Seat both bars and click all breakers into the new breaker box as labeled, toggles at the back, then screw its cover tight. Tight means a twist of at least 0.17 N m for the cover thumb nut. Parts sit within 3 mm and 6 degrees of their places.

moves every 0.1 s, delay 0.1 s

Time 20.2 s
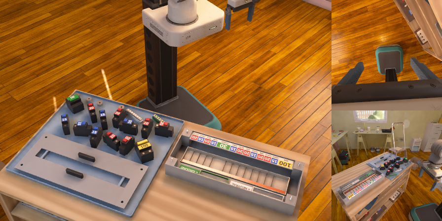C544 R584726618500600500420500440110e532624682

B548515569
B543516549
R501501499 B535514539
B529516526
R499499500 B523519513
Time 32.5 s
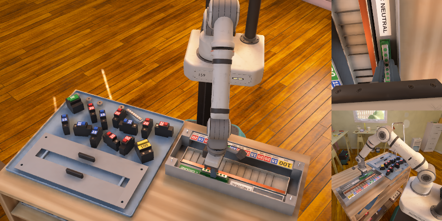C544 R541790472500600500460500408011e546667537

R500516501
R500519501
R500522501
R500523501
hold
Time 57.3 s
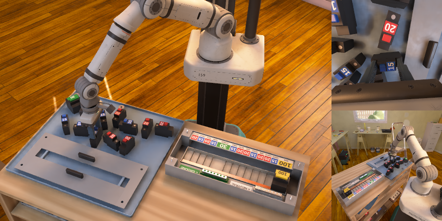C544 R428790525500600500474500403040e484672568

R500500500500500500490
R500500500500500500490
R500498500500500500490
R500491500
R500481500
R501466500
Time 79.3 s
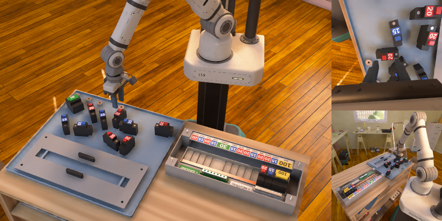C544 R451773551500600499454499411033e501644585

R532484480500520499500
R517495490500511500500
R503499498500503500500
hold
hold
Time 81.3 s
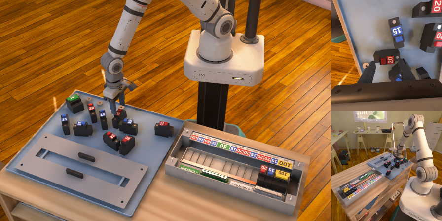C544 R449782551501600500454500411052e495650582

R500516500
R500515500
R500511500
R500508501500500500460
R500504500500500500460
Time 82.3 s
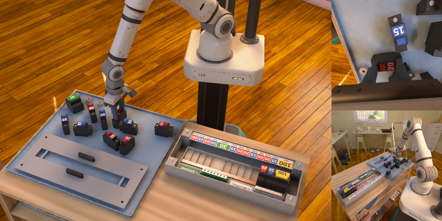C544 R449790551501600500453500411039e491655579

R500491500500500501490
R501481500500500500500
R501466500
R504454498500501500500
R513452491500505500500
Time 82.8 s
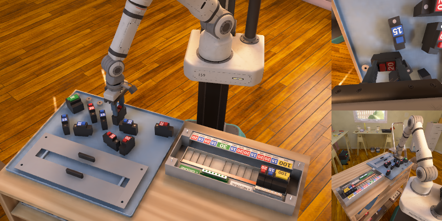C544 R449783551500600500453500411039e495650582

R525458485500510500500
R537469477500520500500
R546478472500529499500
R551487469500537499500
R552493468500540499500
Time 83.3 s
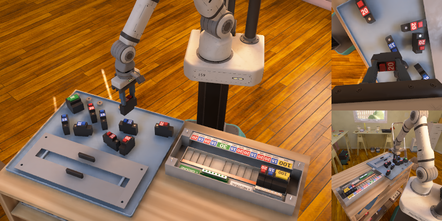C544 R466763541500600500427500432039e515637584

R553498468500542500500
R553501468500542500500
R552503468500542500500
R552504468499542499500
R553504469499542499500
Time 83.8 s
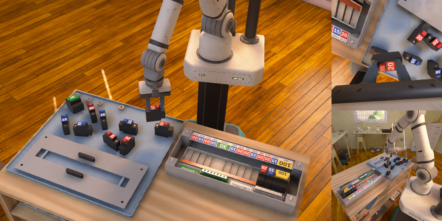C544 R493763525499600501400499500039e527636576

R553504469500542499500
R552504468500543500500
R552504467500543500500
R553504467499542500500
R553504468499542499500
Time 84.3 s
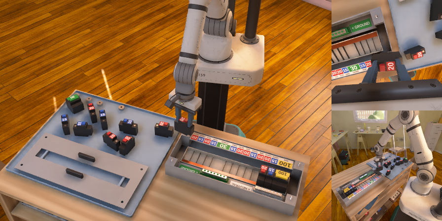C544 R518765510500600501422499563039e537638569

R552504468499542499500
R552504468500542500500
R553504468500542500500
R553504467499542500500
R552505468499538499500
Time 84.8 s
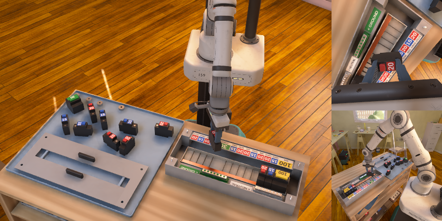C544 R545767494500600501486499599039e549643559

R551507468499532499500
R549512470500524500500
R546517472500517500500
R536523479500510500500
R523526486
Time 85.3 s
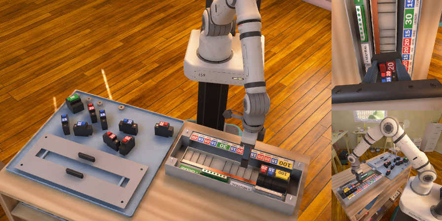C544 R571772479500600501536499593039e562653548

R511522493499501499500
R504515497
R501507500
hold
hold
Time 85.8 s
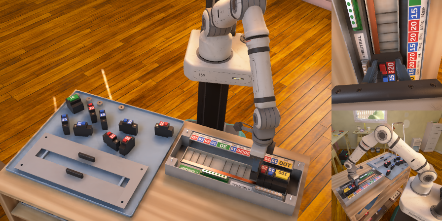C544 R578781475500600500540500592039e566661542

hold
R499499500
hold
R499499500
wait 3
R501501500500500501500
R503504500
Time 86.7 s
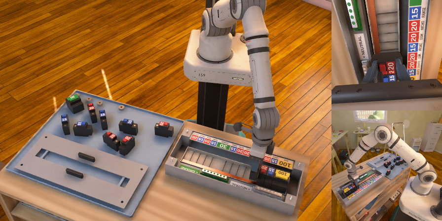C544 R577781475500600500540500592039e566661542

R502507501
R500508501
R500509500
R500510500
R500510500
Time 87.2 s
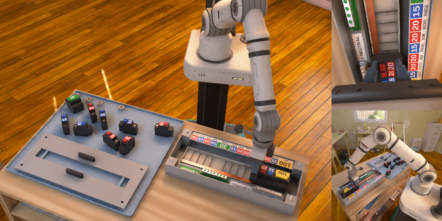C544 R578785475500600500540500592039e567663541

R500510500
R500510500
R500514501
R500518500
R500522501501500500500
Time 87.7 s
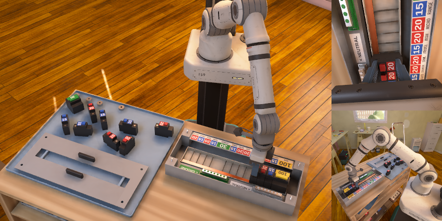C544 R578788475500600500540501592039e567665539

hold
R500522500
hold
hold
R500511500
R500502500501500500513
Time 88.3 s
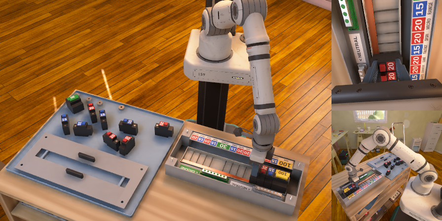C544 R578788475500600500540500592039e567666539

R500500500
hold
hold
hold
hold
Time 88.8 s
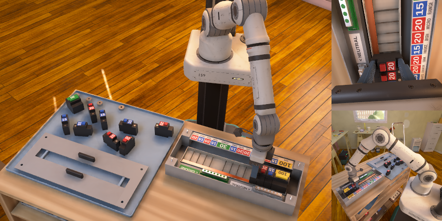C544 R578788475500600501540500592052e567665539

R500498501
R498492501
R494484503
R481478510500499500500
R468477518500497500500
R455482524500495500500
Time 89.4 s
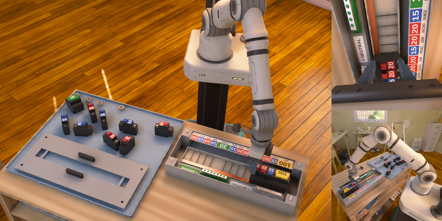C544 R575782476500600501540500592052e565660542

R447490527500494500500
R444497529500493500500
R443499530500492500500
R444500531500491500500
R444500530500491500500
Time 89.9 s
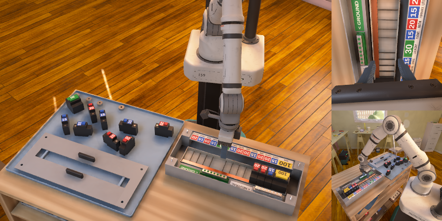C544 R548778490500600500529500596052e551650551

R444501530500492501500
R443501530501492501500
R443500530501492500500
R443500530500492500500
R443501530500492501500
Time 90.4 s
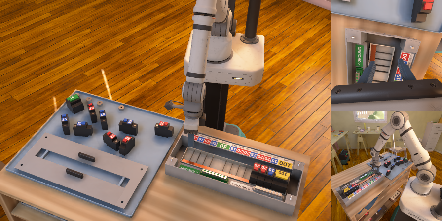C544 R519778505500600500514500599052e535646559

R444501530500492501500
R444500529501492500500
R443500529501492500500
R443501530500491501500
R444501530500491501500
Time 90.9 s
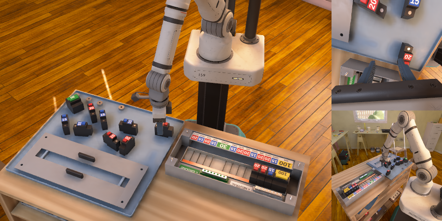C544 R489778520501600500500500600052e519645566

R444500530500492500500
R443500529500492500500
R443501530500492501500
R444501530501493501500
R445501529501494501500
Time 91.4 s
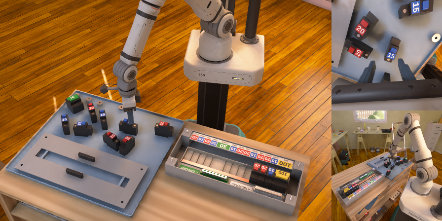C544 R460778536501600499484501599052e503648575

R447501528500496500500
R454502524500498500500
R463504519
R478507511
R489508506
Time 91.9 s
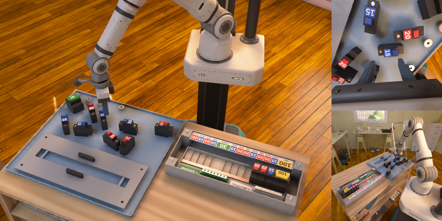C544 R435779549501600500478500598052e490655582

R497506502
hold
hold
R500500500
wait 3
R501500500
hold
hold
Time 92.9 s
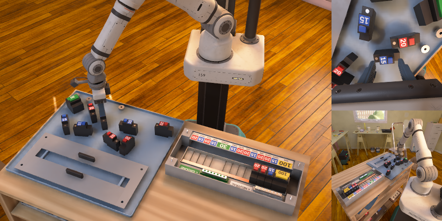C544 R432782550500600500478500598052e487657582

hold
R500506500500499500500
R500513500
R500517500
R499515500
R500511500
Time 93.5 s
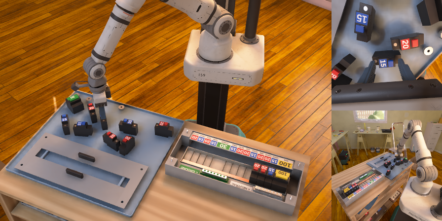C544 R432787550500600500477500597052e485659581

R500508501500500500460
R500503500500500500460
R500500500500500500460
R500500500500500500460
R500498500
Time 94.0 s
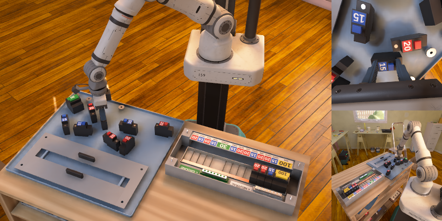C544 R432790550501600500477500597039e484662580

R500491500
R502482499
R510467495500498500500
R519457490500495500500
R530455483500489500500
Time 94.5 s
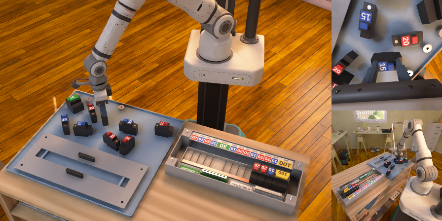C544 R436778548500600500474500597039e491654582

R540461479500483500500
R547470475500476500500
R551477473500471500500
R553484472500469499500
R554488471500468499500
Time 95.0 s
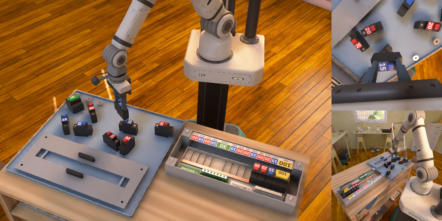C544 R457764537500600500441500581039e506643581

R555492471500467499500
R555495471500467500500
R555497471500467500500
R555499470500467499500
R556500470500467499500
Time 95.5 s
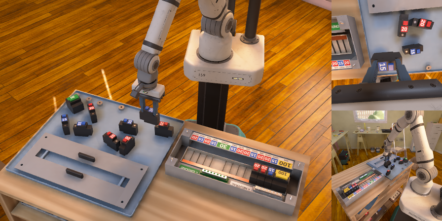C544 R485761522500600501406499534039e522638577

R555501471499467499500
R555501471499466500500
R555501471500466500500
R556501470500467500500
R555501470500467499500
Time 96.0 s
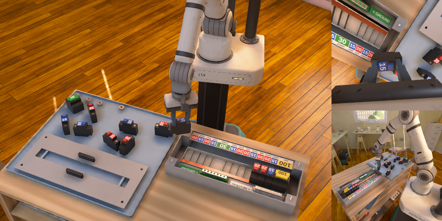C544 R514762508499600500403499475039e534638570

R555501471500467499500
R555501470500467499500
R555502470500467499500
R555504471500468500500
R554508471499473500500
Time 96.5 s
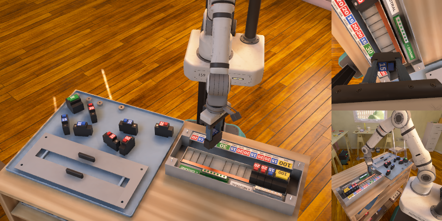C544 R543763493500600501434501425039e547641562

R553513472499479499500
R549520474500485499500
R544527477500491500500
R532531483500496500500
R519530490
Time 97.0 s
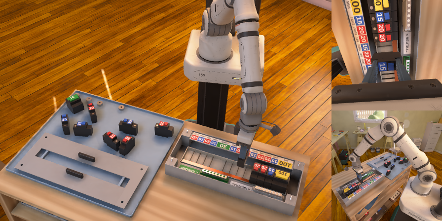C544 R568772479500600501460500409039e560652550

R508523496
R503515498
R500507500
R499502500
hold
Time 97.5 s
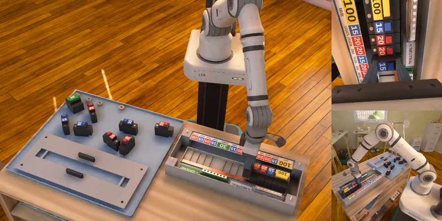C544 R572782478500600501460500408039e563659543

hold
R501501500499499500500
R501503499
R501506500
R500508500
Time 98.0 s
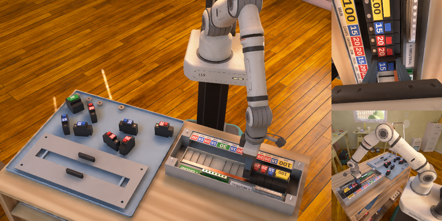C544 R572783477500600500461500408039e563659543

R500509500
R500509500
R500510500
R500510501
R500510501
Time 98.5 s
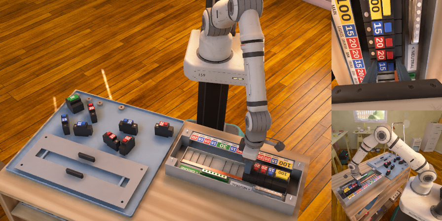C544 R572788477500600500461500408039e564662541

R500513500
R500517500
R500521500
hold
R500521500
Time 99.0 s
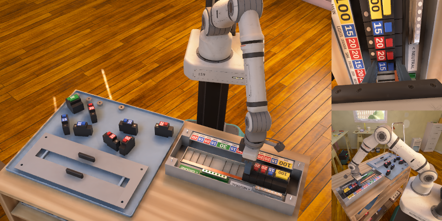C544 R572788477500600500461500408039e564663540

hold
hold
R500511500
R500502500500500499513
R500500500
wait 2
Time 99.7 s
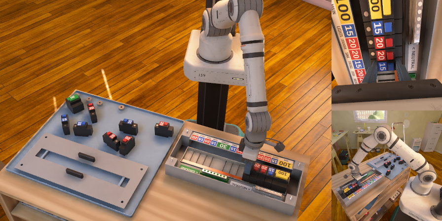C544 R572788477500600500461499408041e564663541

hold
hold
R500498501
R499492501
R496483503500501500500
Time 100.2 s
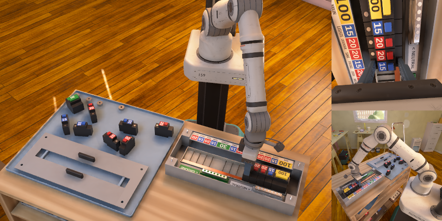C544 R572788477501600500461500408052e564662541

R487474510500505500500
R476469518500510500500
R464474527500519500500
R455483533501527500500
R450492537501531500500
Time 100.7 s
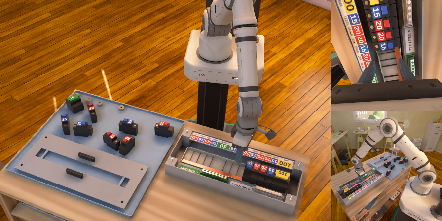C544 R560775486501600499443500418052e555649552

R449497538501532500500
R449502538500533501500
R449504538500533501500
R449505538501533500500
R449505538501533500500
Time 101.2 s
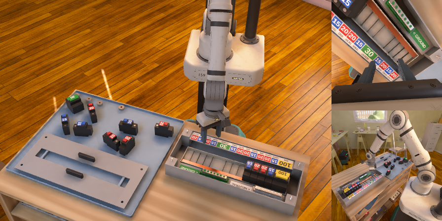C544 R537775503500600499409500458052e544643560

R449506538501533500500
R450506538500532501500
R450505537500529501500
R453505535500524501500
R459506530501517500500
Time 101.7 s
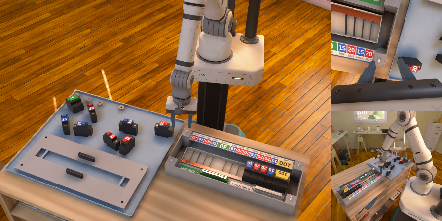C544 R510778523501600499401501514052e530641567

R468507524501509500500
R480509515
R490509507500501501500
R497506502
hold
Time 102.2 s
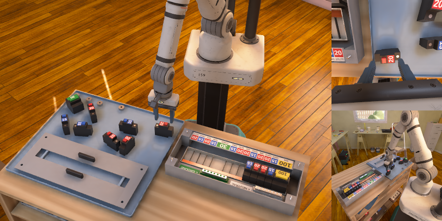C544 R496782533500600500405500531052e520642570

hold
hold
R500507500
R500514500
R500517500
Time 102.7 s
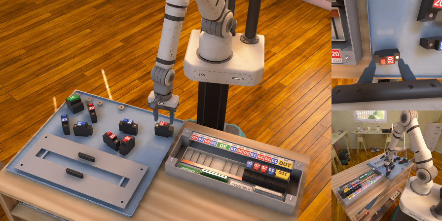C544 R496784533500600500405500531052e520643569

R500515500
R500511500
R500507500500500500460
R500504500500500500460
R500501500500500500460
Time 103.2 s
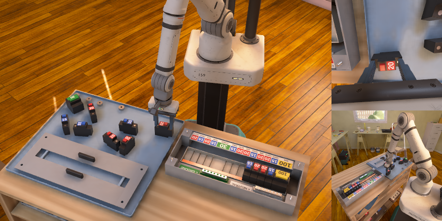C544 R496790533500600500405500531048e517647565

R500500500500500500460
R500499500500500500490
R500499500500500500490
R500498500500500500490
R500491500
R502481499
R507465494500503500500
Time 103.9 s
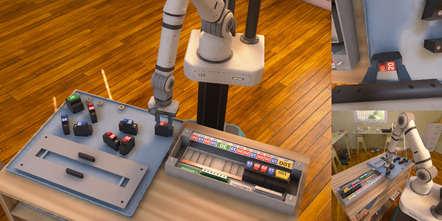C544 R496789533500600500405500531039e517647565

R515454489500506500500
R526455479500515500500
R537464472500525500500
R545477465500534500500
R549487462500538500500
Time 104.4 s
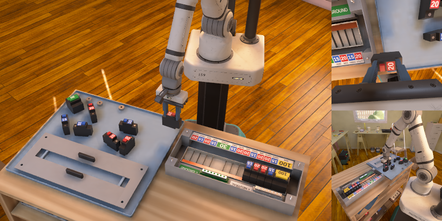C544 R506770525500600500413500550039e530636574

R550497461500540499500
R551504461499541499500
R551508461499541500500
R551510461500541500500
R551512461500541499500
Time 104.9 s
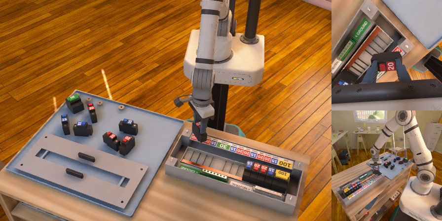C544 R534768504499600500473499596039e545641562

R550513461499540499500
R550512462499536500500
R548513464500530500500
R539517470500520500500
R528520477499510500500
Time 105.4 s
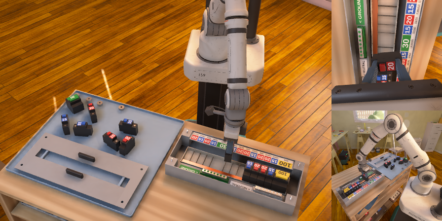C544 R558773487500600501531499595039e556650551

R516518487499504499500
R507514495
R502508499
hold
hold
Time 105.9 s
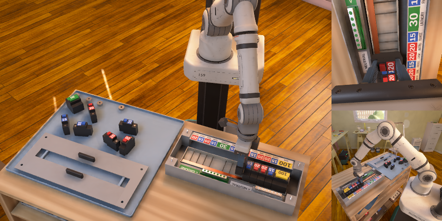C544 R566781480501600500540500592039e560657545

hold
R501502500
R502504500500500501500
R501507500
R500508500
